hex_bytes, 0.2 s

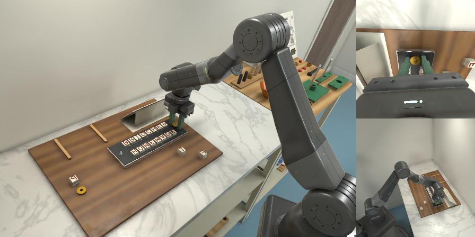R 93 720 851, 0 100 0, 77 -1 -64, 31. Base. Camera 1588, 9 63 77, 99 -14 0

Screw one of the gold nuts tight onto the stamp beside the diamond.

7F78018007FB80150DFFF800800800
